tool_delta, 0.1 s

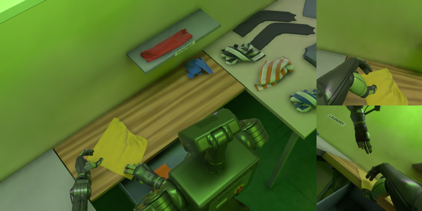R -211 1627 703, -65 65 40, -55 -76 35, 32, tips 15 23 124, 24 70 125, 7 71 125, -10 41 66, -21 39 59. L -351 1501 734, 50 57 66, 80 0 -60, 40, tips 15 -19 124, 24 -74 125, 6 -75 125, -10 -40 66, -21 -39 59. Base. Camera 2433, -4 83 55, 100 5 0

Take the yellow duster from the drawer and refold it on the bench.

R500502496500500500493t500504500i500495500m500495500r500500500l500500500 L500500500500500500499t500500500i500500500m500500500r500500500l500500499 B500500500
